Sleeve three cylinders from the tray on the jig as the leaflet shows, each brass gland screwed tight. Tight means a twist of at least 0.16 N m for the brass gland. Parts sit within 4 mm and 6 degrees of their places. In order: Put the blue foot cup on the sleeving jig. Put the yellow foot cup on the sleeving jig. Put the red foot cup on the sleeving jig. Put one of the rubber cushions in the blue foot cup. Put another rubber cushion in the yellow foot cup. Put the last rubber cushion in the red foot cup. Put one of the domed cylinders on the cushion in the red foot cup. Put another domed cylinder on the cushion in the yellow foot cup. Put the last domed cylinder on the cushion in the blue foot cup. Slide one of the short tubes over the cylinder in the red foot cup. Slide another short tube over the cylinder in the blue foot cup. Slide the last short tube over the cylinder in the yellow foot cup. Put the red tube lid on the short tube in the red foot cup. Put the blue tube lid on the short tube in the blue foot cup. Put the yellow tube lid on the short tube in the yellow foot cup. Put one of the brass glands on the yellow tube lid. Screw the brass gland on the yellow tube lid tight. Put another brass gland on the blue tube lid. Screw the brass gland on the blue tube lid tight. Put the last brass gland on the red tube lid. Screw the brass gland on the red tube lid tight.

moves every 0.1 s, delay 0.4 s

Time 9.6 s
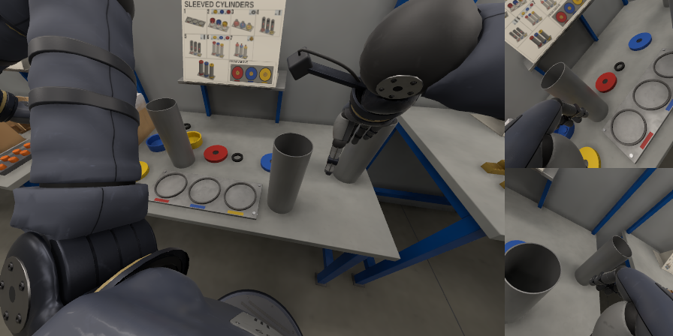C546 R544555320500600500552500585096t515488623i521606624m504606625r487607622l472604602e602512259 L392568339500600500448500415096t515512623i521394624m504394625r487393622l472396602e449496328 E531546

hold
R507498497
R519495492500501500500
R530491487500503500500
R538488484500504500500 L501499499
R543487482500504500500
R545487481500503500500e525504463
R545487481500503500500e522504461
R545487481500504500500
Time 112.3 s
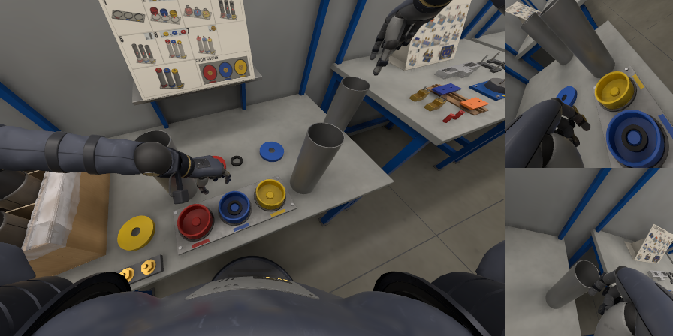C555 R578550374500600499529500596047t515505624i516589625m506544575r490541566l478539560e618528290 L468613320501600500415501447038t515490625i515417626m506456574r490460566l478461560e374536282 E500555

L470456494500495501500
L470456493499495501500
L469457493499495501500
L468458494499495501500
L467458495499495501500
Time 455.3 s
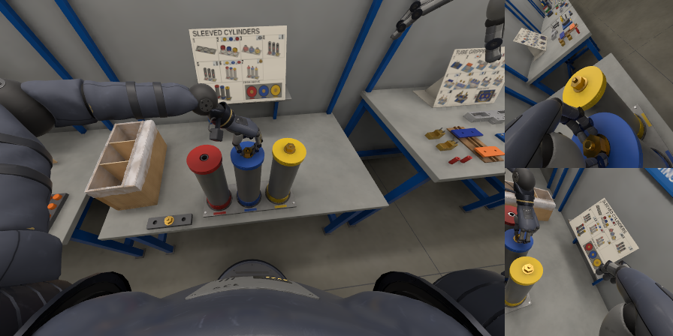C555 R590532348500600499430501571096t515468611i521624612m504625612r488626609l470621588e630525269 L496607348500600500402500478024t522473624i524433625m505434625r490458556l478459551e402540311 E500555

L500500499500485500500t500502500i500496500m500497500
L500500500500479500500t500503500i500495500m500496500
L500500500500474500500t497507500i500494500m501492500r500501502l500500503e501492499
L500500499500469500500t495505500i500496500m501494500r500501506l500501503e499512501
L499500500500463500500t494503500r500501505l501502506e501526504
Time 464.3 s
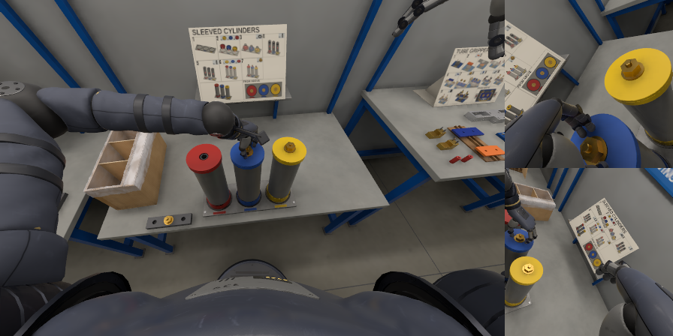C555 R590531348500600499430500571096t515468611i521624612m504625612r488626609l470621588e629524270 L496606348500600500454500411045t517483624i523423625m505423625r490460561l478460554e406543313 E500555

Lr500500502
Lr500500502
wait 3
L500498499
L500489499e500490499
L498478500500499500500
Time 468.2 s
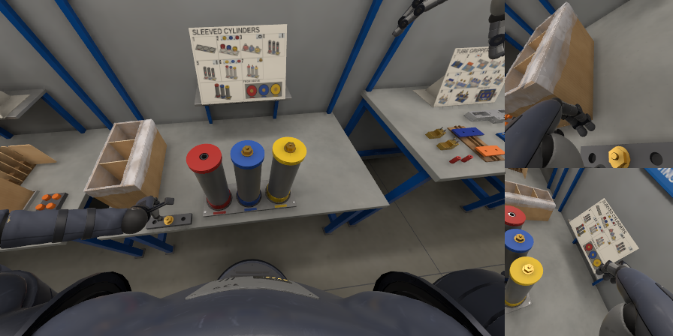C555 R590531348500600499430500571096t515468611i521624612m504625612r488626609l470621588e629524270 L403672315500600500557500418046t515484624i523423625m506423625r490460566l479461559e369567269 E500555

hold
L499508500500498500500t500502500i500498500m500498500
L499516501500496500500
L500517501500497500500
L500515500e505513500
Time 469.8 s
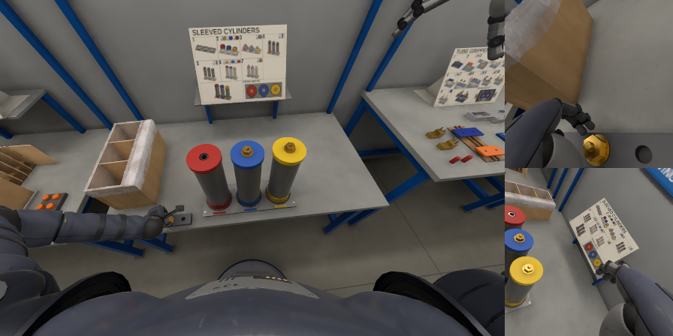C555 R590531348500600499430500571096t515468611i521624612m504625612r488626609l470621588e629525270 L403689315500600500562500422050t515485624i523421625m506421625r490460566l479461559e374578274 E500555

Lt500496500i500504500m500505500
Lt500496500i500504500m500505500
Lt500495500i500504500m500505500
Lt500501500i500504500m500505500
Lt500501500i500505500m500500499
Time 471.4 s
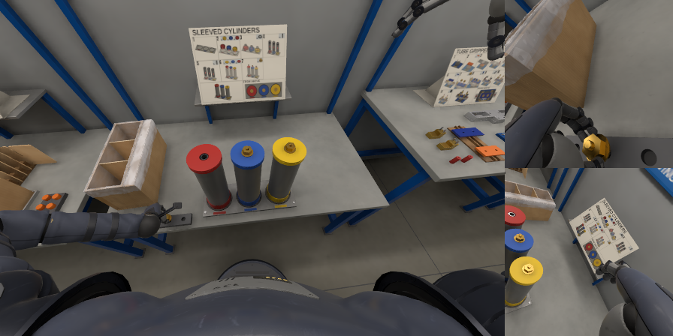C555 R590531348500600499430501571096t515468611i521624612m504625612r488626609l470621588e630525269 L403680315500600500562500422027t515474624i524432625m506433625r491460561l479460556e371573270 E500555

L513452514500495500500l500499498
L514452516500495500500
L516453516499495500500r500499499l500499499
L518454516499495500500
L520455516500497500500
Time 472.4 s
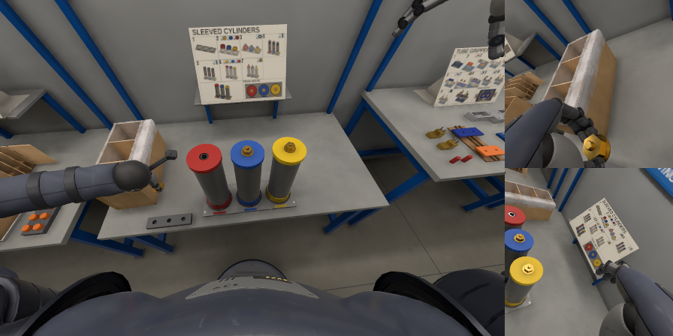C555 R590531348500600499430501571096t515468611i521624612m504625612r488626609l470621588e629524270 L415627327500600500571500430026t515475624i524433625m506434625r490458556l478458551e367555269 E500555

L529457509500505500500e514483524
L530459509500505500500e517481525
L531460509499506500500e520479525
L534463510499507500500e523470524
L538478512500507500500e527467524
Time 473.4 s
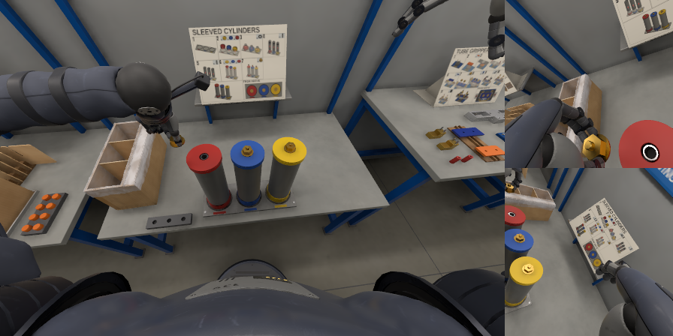C555 R590531348500600499430501571096t515468611i521624612m504625612r488626609l470621588e629524270 L450582340500600500559500419026t515475624i524433625m506434625r489457556l478458551e389531299 E500555

L501516500
L500505499
hold
hold
L501505499
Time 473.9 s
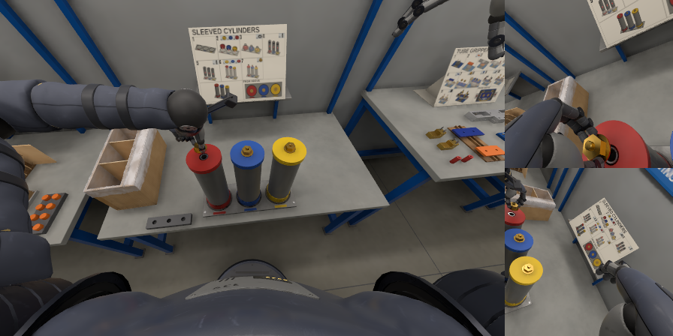C555 R590531348500600499430501571096t515468611i521624612m504625612r488626609l470621588e630524269 L458598344500600500557500418026t516475624i524433625m506434625r489457556l478458551e395538305 E500555

L501511498
L500511498
L500508499
L500507499
L500505500
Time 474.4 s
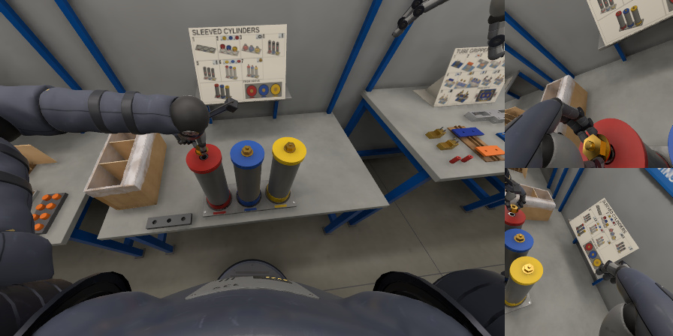C555 R590531348500600499430500571096t515468611i521624612m504625612r488626609l470621588e629524270 L458600344500600500557500418026t516475624i524433625m506434625r489457556l478458551e394539306 E500555

L500503500
hold
hold
L501501500500511500500
L501501501500525500500e484496486
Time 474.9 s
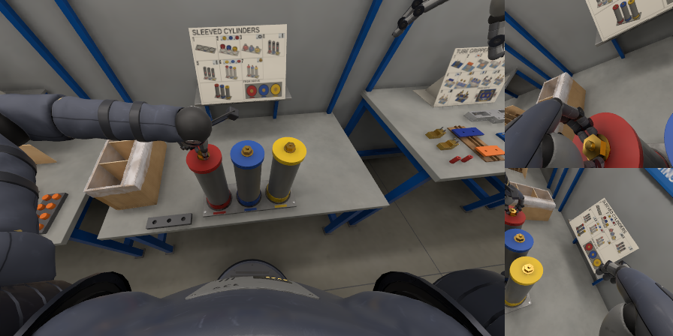C555 R590531348500600499430500571096t515468611i521624612m504625612r488626609l470621588e629524270 L458604343500600500557500418026t516475624i524433625m506434625r489457556l478458551e395542306 E500555

L500501500499538500500t500478493
L500501499499547500500
L500501499500550500500e467502465
L500501499501550499500e472498466
L501502499500545499500e483494476
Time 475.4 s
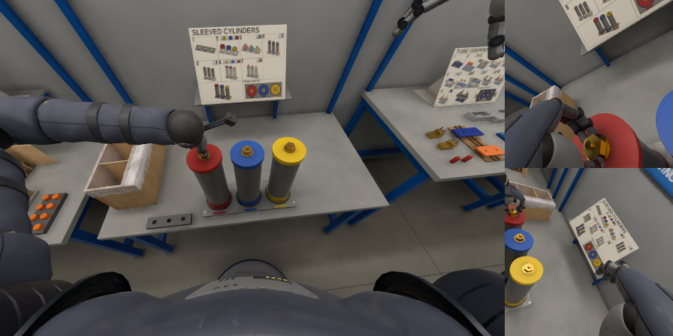C555 R590531348500600499430500571096t515468611i521624612m504625612r488626609l470621588e629525270 L459605344500600500526500404026t516475624i523433625m506434625r489457556l478458551e388541300 E500555

L501502499500539500500
L501501499500536499500
L500501499499534499500
L500502500499534500500
L501501500500534500500
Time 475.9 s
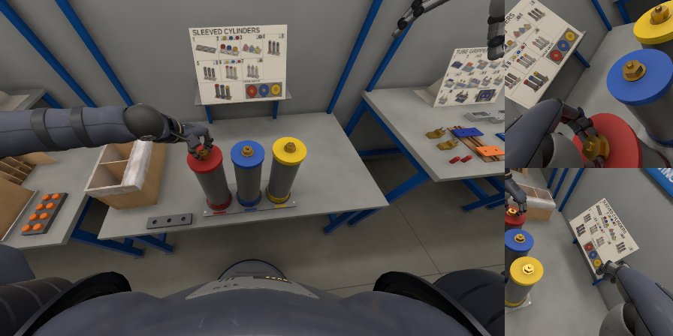C555 R590531348500600499430500571096t515468611i521624612m504625612r488626609l470621588e630525270 L459605343499600500443500418026t515475624i523433625m506434625r489457556l478458551e376539286 E500555

L501501499500536499500e505520509
L501501499499540499500e508530514
L500501499499544500500
L500502499500548500500
L501501499500551500500
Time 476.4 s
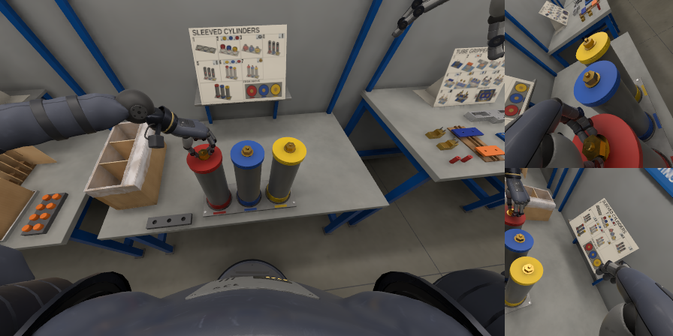C555 R590531348500600499430500571096t515468611i521624612m504625612r488626609l470621588e629524270 L459604344499600501407499463026t515475624i523433625m506434625r489457556l478458551e376540287 E500555

L501501498499552501500e535503534
L501501499499553501500
L500501499500553501500e539494530
L500501499500553501500
L500501499500552502500e536492522
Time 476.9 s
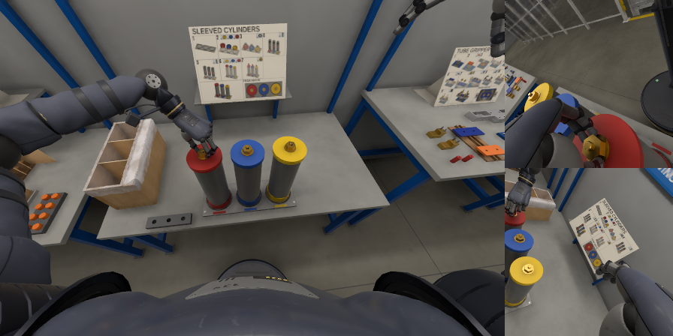C555 R590530348500600499430500571096t515468611i521624612m504625612r488626609l470621588e629524270 L459604343501600501418500557026t515475624i523433625m506434625r489457556l478458551e389550302 E500555

L500501499500548502500e533481517
L499501499500539501500e524477511
L499501499500526501500e517482507
L499501499500512501500
hold
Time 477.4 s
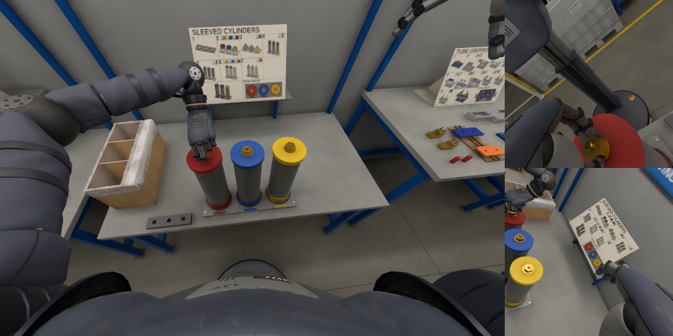C555 R590531348500600499430501571096t515468611i521624612m504625612r488626609l470621588e629524270 L459604343501600501502499600026t515475624i523433625m506435625r489457556l478458551e408545314 E500555

L499501500500501501500
hold
hold
L500499500500500500500
hold
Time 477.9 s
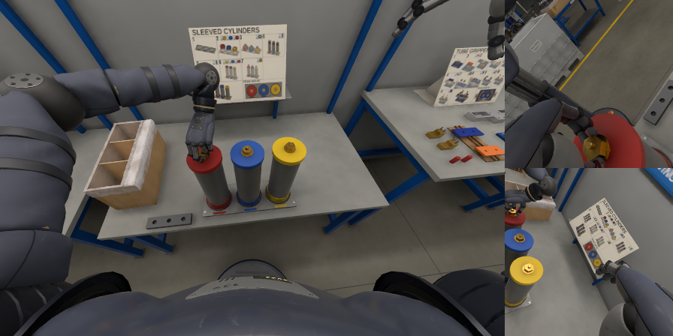C555 R590531348500600499430501571096t515468611i521624612m504625612r488626609l470621588e629525270 L459605343501600500526500597026t515475624i523433625m506435625r489457556l478458551e412541316 E500555

hold
hold
L500501500500499501500t500484496i499507499m500508497
L500501500500497501500t500495499i500502500m500502499
L500501500501490500500t500501500i500499500m500499500
L500501500501481500500t500502500i500498500m500498500
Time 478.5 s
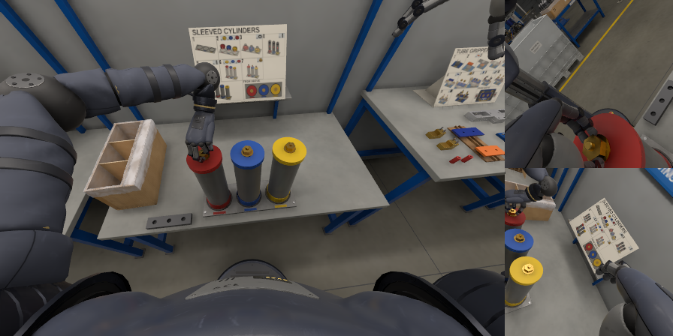C555 R590531348500600499430501571096t515468611i521624612m504625612r488626609l470621588e629524269 L459605343501600500526500596026t515475624i523433625m506434625r489457556l478458551e412541316 E500555

L499501499500470500500t501503500i500496500m500497500e484503493
L499501500500459500500t501504500i500496500m500495500
L499500500500453500500t501505500i500495500m500491500r500501502l500500503e470502484
L500499499500449499500t500503500i500496500m500494500r500502506l501502505
L500499500500448499500r500502504l501503505e462499474
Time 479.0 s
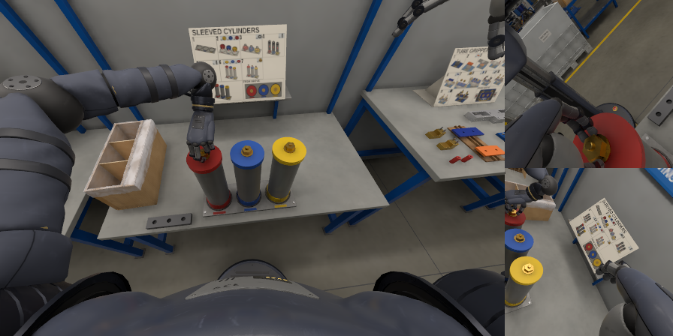C555 R590531348500600499430500571096t515468611i521624612m504625612r488626609l470621588e629524270 L459605343500600500504500600031t515478624i524431625m506433625r489457556l478458551e408543314 E500555

L499499500500448499500r500502506l501502504
L500499500501447499500i500499500r500501505l500500503e464493468
L500500500501447500500t500499500l500500502
L500499500501449500500l500500502e474489470
L500499499501452499500r500500501e482480474
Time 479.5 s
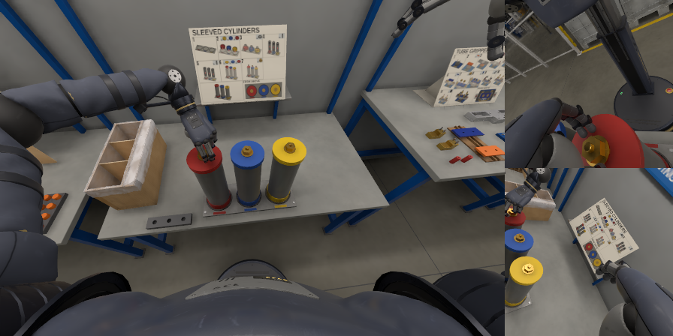C555 R590531348500600499430501571096t515468611i521624612m504625612r488626609l470621588e629525270 L459605343499600500422500563042t515482624i524425625m506425625r490459561l478461556e390543302 E500555

L500499499501459499500
L500499500501467499500
L501499500500471500500
L501500499500472500500e500491497
L501500500500471500500e498505499
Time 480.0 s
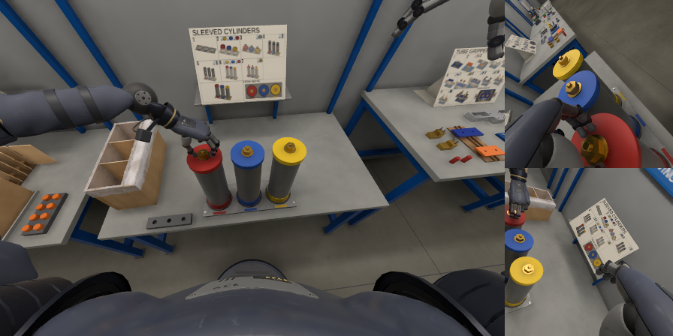C555 R590531348500600499430501571096t515468611i521624612m504625612r488626609l470621588e629524270 L459605343499600500404499473042t515482624i524425625m506425625r490460566l478461559e378534288 E500555

L499500500500469500500
L499500500500468500500
L500499501501464500500
L501500501501459500500
L501499501500454500500e524498528
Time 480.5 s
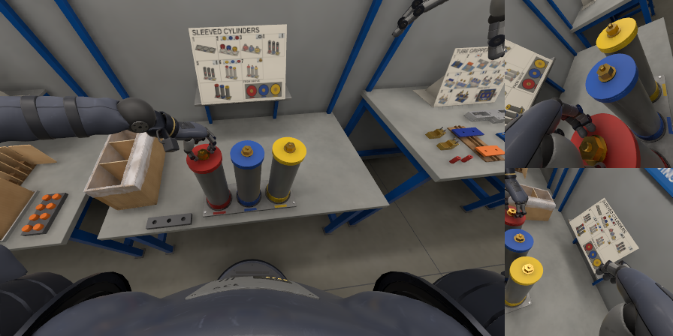C555 R590531348500600499430500571096t515468611i521624612m504625612r488626609l470621588e629525270 L459605343500600499434499425042t515482624i524425625m506425625r490460566l478461559e377532286 E500555

L500500501500450500500
L500500501500449500500e540498536
L500500500500452501500
L500500499499459501500e536501526
L500501499499468501500
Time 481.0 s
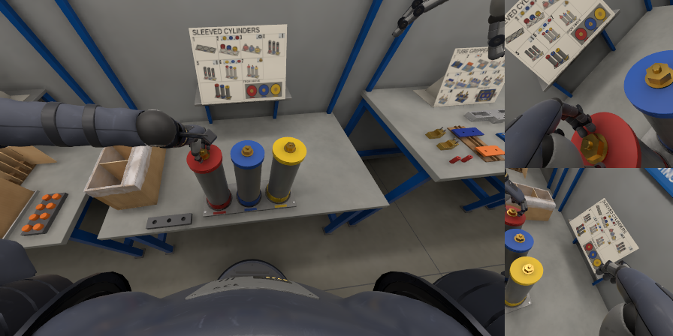C555 R590531348500600499430501571096t515468611i521624612m504625612r488626609l470621588e629524270 L459605343500600500495500400042t515482624i524425625m506425625r490460566l478461559e383533294 E500555

L500500500499479501500
L500500499500491500500
L499500499500498500500
hold
hold
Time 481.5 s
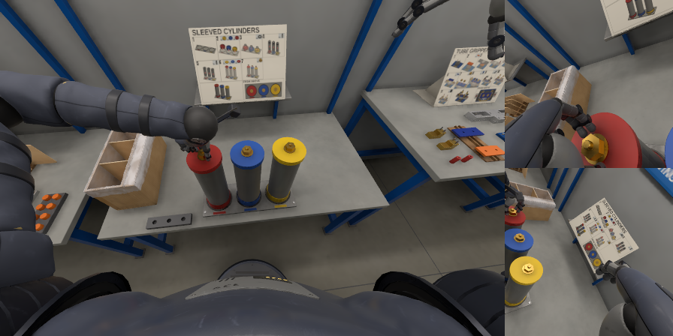C555 R590531348500600499430500571096t515468611i521624612m504625612r488626609l470621588e629525269 L459605343500600501570500428042t515482624i524425625m506425625r490460566l478461559e401533309 E500555

L500500501500501500500t500495500i500505500m500505500
L500500501500502500500
L499499501t499495500i500505500m500505500
L499499500500503500500t499496500i500504500m500504500
L500500500500511500500t500496499m500502499l501500500
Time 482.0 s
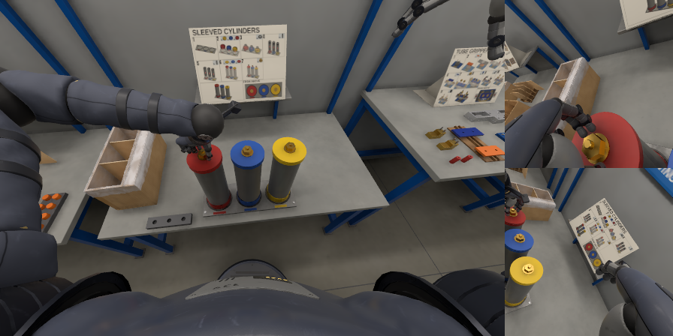C555 R590531348500600499430500571096t515468611i521624612m504625612r488626609l470621588e629525270 L459605343500600500576500435042t515482624i524425625m506425625r490460566l478461559e403534310 E500555

L500500500500521500500t501488497i499505499m500505498r500499498l501500498e486495490
L500500500500533500500t501481495i499508498m500508497r500500497
L499500500500544500500t501481494i499509497m500509497l501500497
L499500499500548500500t500480494i499510497m500510497r500500497e463501468
L499500499500549500500m500510497r500500497l501500498
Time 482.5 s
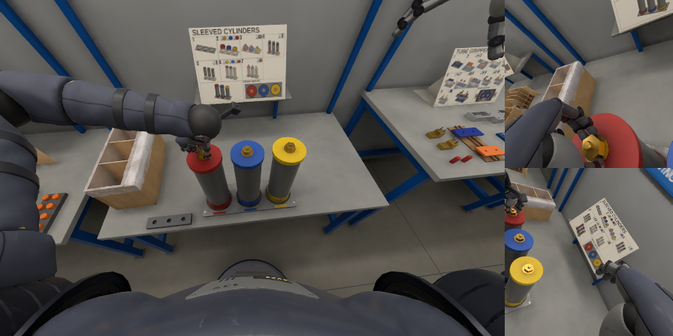C555 R590531348500600499430500571096t515468611i521624612m504625612r488626609l470621588e629525270 L459605344500600500569500428030t515476625i524431625m506431625r490460566l478461559e401534309 E500555

L500500500500547499500l500500498
L500500500500545499500r500500497l500500498e478500473
L500500500500540499500e489490482
L500500500500534499500r500499497l500499498
L500500500500530500500
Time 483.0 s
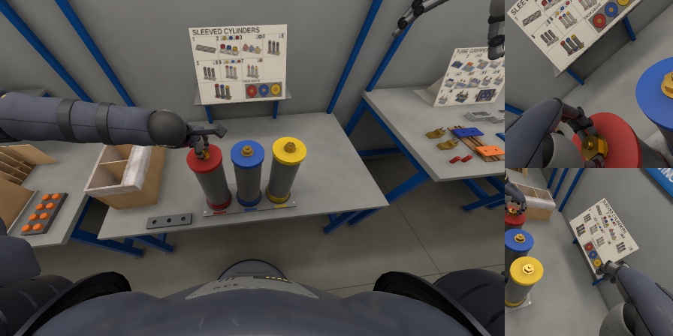C555 R590531348500600499430500571096t515468611i521624612m504625612r488626609l470621588e629524270 L459605343499600500487499401027t516474624i524432625m506432625r490460561l479461555e381534292 E500555

L500500501500529500500e496504497
L500499501500530499500t499481494r500499498l500499498e496518500
L500499500500530499500e496528502
L500500500500532500500e498532505
L500500500501538500500r500498499e505531511
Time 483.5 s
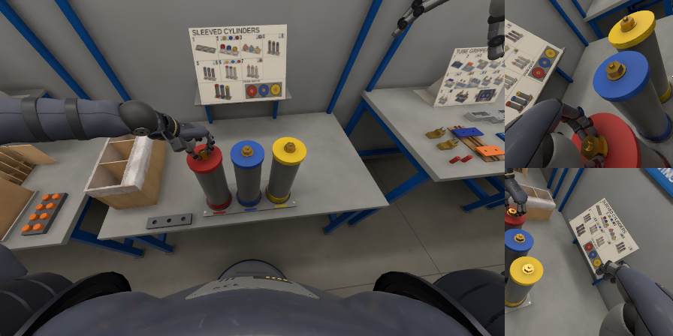C555 R590531348500600499430500571096t515468611i521624612m504625612r488626609l470621588e629525270 L459605343499600500427499431027t516474624i524433625m506432625r490459558l478460553e377532286 E500555

L500500499500543500500
L500500499500546500500
L501500500500549500500
L501500500500550501500
L500500499500549501500e534500531
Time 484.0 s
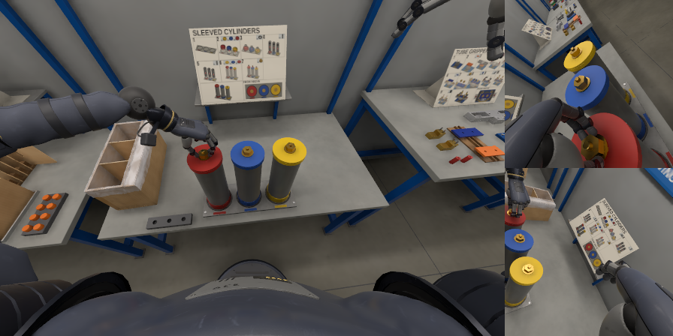C555 R590531348500600499430501571096t515468611i521624612m504625612r488626609l470621588e630524270 L459605343500600500402500481027t516474624i524433625m506432625r490458556l478459551e377544289 E500555

L500500499500549501500
L500500500500550501500e536494526
L500500500500550502500
L500500499501549502500e535490520
L500499499501549501500e532480516
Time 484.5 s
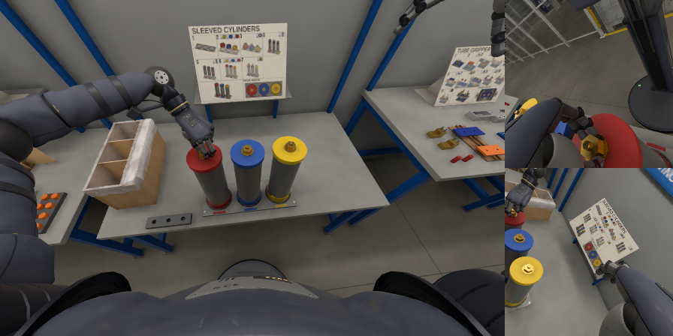C555 R590531348500600499430501571096t515468611i521624612m504625612r488626609l470621588e629524270 L459605343501600500431501573027t516474624i524433625m506431625r490457556l478459551e395549306 E500555

L500499500501548502500e529476512
L499499500501540502500e522480508
L499499499500529502500e514486504
L499499499500515502500
L499499500501505501500
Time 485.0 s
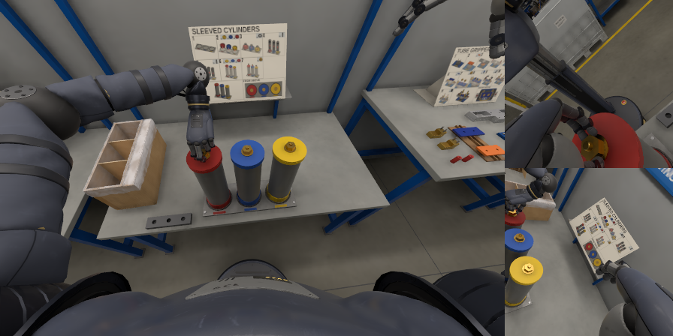C555 R590531348500600499430501571096t515468611i521624612m504625612r488626609l470621588e629524269 L459605343502600500509500600027t516474624i524433625m506432625r490457556l478459551e409544315 E500555

hold
L499499499
Lt499485496i499506499m500507498
Lt500495499i500502499m500502499
L500499499500498501500t500501500i500499500m500499500
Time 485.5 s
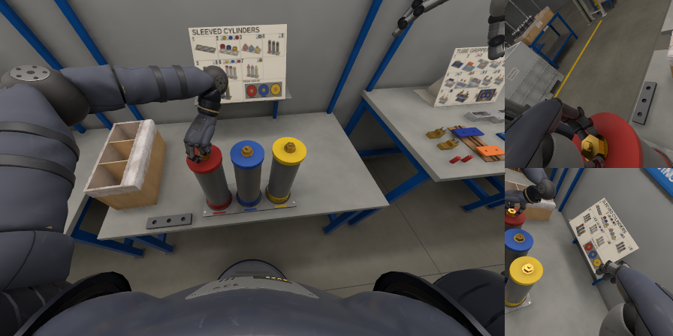C555 R590531348500600499430501571096t515468611i521624612m504625612r488626609l470621588e629524269 L459605343501600499551500586027t516474624i524433625m506432625r490457556l478459551e415539317 E500555

L500499498500490500500t500502500i500498500m500498500
L500499499500481500500t500503500i500497500m500497500e495499498
L499499500500470500500t500503500i500496500m500496500
L499499500501460500500t500504500i500495500m500495500r500502504l500500503
L499500500500453500500t499504500l500501503e474503488
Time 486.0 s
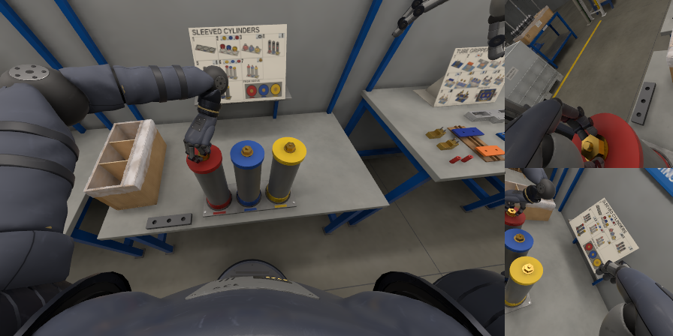C555 R590531348500600499430501571096t515468611i521624612m504625612r488626609l470621588e629524269 L459605343500600500548500588030t516476624i524432625m506431625r490457556l478459551e415539317 E500555

L499501499500449499500t499502500r500502507l501502506
L499500500500448499500i500499500r500500504l500501504e464502480
L499500499500448499500r500500502l500500503
L500499499501447500500r500500502l500500502e462497472
L500500500501447500500e464493469
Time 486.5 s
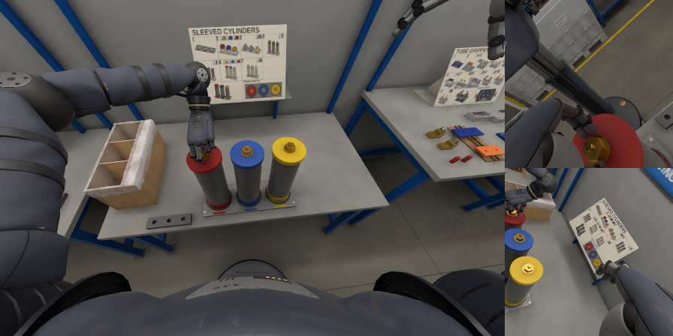C555 R590531348500600499430500571096t515468611i521624612m504625612r488626609l470621588e629525269 L459605343500600500479500598041t515481624i524426625m506425625r490459559l478459553e404541312 E500555

L500500500501448499500
L500499500501449499500r500500502l501500501e472490469
L500499499501454499500
L500500499501460499500e488481480
L501500500500464500500l500500501
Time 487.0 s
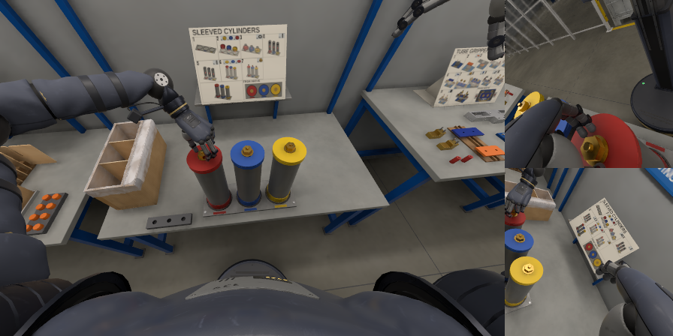C555 R590531348500600499430501571096t515468611i521624612m504625612r488626609l470621588e629525270 L459605343499600500410499543041t515482624i524425625m506425625r490459564l478460558e388539300 E500555

L501499500500469500500r500501501
L501500500501473500500
L500500499500474500500e504486498
L500499499500474500500e498503498
L500500500500471500500e495518501
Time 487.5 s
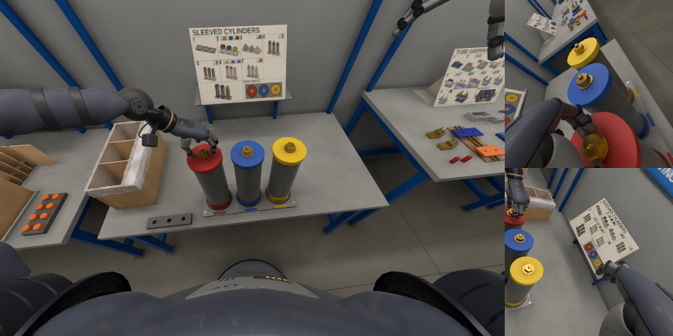C555 R590531348500600499430501571096t515468611i521624612m504625612r488626609l470621588e630525270 L458605343499600500408499461041t515482624i524425625m506425625r490459566l479460559e379531288 E500555

L499500501500467500500e495525504
L499500501501464500500e499527509
L500500501501457500500
L501499501500451500500
L501499501500452500500
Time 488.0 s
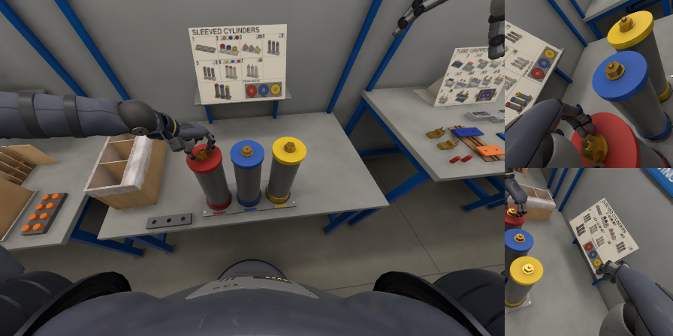C555 R590531348500600499430500571096t515468611i521624612m504625612r488626609l470621588e629525270 L459605343499600499444499417041t515482624i524425625m506425625r490460566l479461560e378531287 E500555

L501500500500456500500
L501500500500464501500
L500501499500474501500e525494519
L499501499500487501500
L499500500499496501500
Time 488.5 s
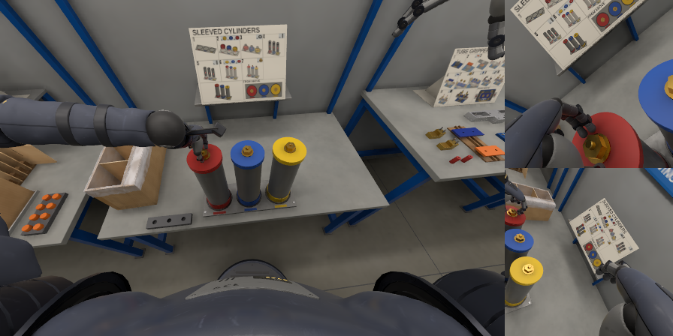C555 R590531348500600499430500571096t515468611i521624612m504625612r488626609l470621588e629525270 L458605343501600500525500403041t515482624i524425625m506425625r490460566l479461560e389536301 E500555

L500500499
hold
Lt500496500i500503500m500503500
L501500501500500500500t500495500m500504500
L501500501500499500500i500504500m500504500
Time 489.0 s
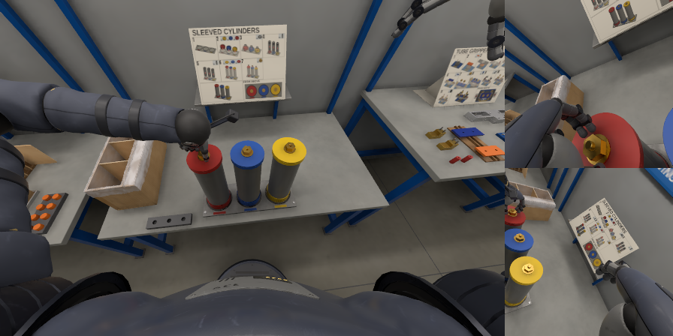C555 R590531348500600499430500571096t515468611i521624612m504625612r488626609l470621588e629525270 L458605343500600500555500416041t515482624i524425625m506425625r490460566l479461560e396535306 E500555

L501501500500498500500t500496500i500503500m500504500
Lt500497500i500503500m500504500
L500500500500508500500t500501500i500499500m500499500
L500500500500521500500t501494499i499502500m500502499r500500499l500500499
L500500500500535499500t501487497i499505499m500505498r500500497l500500497e473497477
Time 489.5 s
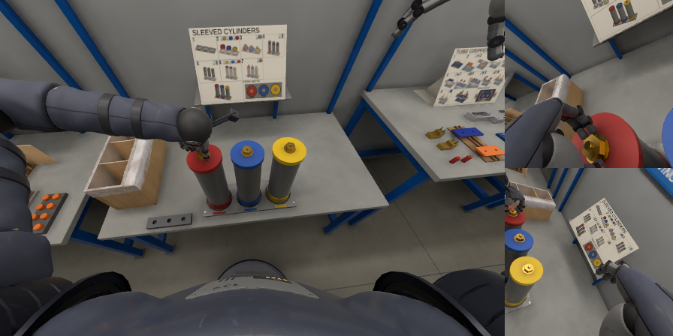C555 R590531348500600499430500571096t515468611i521624612m504625612r488626609l470621588e629525270 L459605343500600500556500417032t515477624i524430625m506429625r490460566l479461560e397535307 E500555

L499500499500545499500t501484496i499507499m500507498l501500497
L499499499500549500500t500485496i499507499m500508498r500500497
L499499499501549500500t500483495i499507498m500509497r500500497l501499498e472503468
L500499500501544499500t500482495i499508498m500510497l500500498e480494474
L500500500500538499500t499481495i499509498m500511497r500500497l500500498
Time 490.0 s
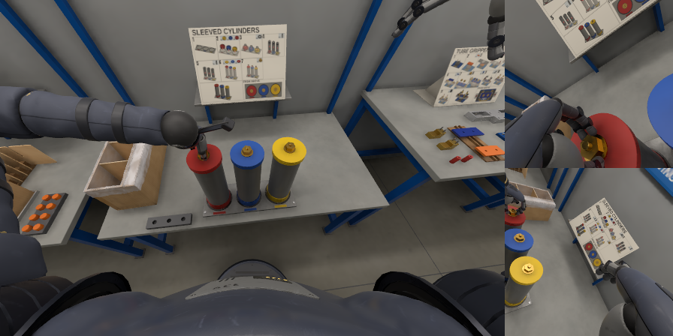C555 R590531348500600499430500571096t515468611i521624612m504625612r488626609l470621588e629524270 L459605344500600499520499402028t516474624i523432625m506430625r490460565l479460558e390534301 E500555

L500500500500534500500r500500497l500500498
L500500500500532500500
L500500501500531499500r500499497l500499498
L500500501500531499500t499482495i499507498m500509497l500499498e498518502
L500499501500533500500t499484495i500506498e497531504
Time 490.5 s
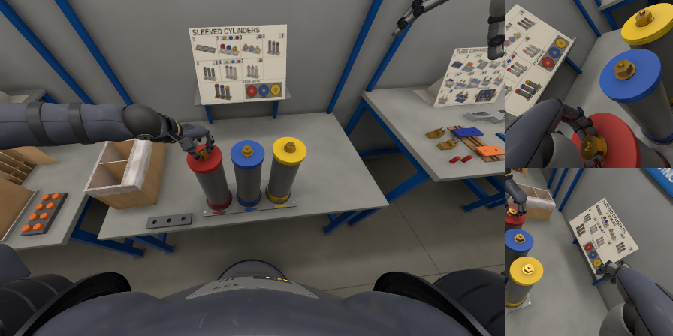C555 R590531348500600499430500571096t515468611i521624612m504625612r488626609l470621588e629525270 L459605343499600500436499423026t516473624i523433625m506431625r491460560l479460554e377533286 E500555

L499500500500536500500t499485496i500505499m500508498r499499499l500499499e502531508
L500500499500538500500t499486497l500499499
L501500499500543500500t499486496r499499499
L501500500500548500500r500498499
L501500500500551500500t498487497i499504499m500507498
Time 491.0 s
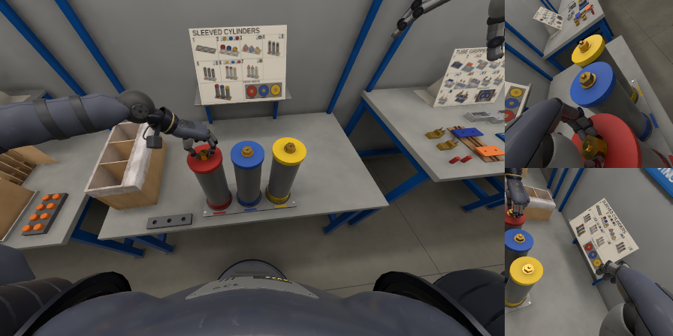C555 R590532348500600499430500571096t515468611i521624612m504625612r488626609l470621588e630525269 L459606343500600500405500468026t516474624i524433625m506431625r491459557l479459552e376540287 E500555

L500500500500551501500t498489497i499503499e534503532
L500500499500551501500t498490497m500506498
L501500499500551501500e537495529
L501500499500550502500
L500500500500550502500t499483496i499505499m499508497e536494521
